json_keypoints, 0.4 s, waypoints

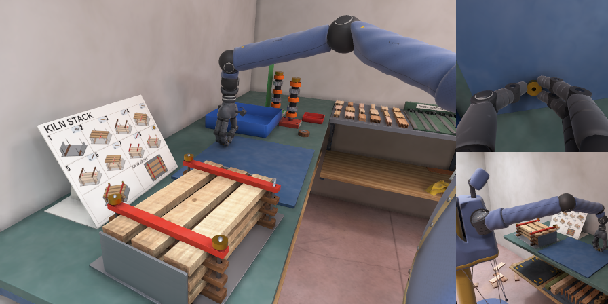R 972 -413 885, 0 0 -100, -5 100 0, 17, tips 0 -20 175, 15 19 177, -15 20 177. Base. Camera 193 617 1372, 55 -74 -39, -79 -61 5
{"arm": {"points": [971.7, -413.2, 1005.2, 972.7, -431.0, 885.1, 970.9, -394.3, 885.2], "thumb": [0.0, -19.7, 174.9], "index": [15.2, 18.9, 176.6], "middle": [-15.2, 20.2, 177.3]}, "base": [0.0, 0.0, 0.000]}

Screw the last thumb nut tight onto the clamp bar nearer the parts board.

{"arm": {"points": [945.6, -395.8, 1035.2, 947.2, -405.6, 915.1, 943.7, -384.6, 915.2], "thumb": [0.0, -6.9, 170.6], "index": [15.2, 9.8, 174.6], "middle": [-15.2, 8.0, 172.9]}, "base": [-0.1, 0.0, 0.000]}
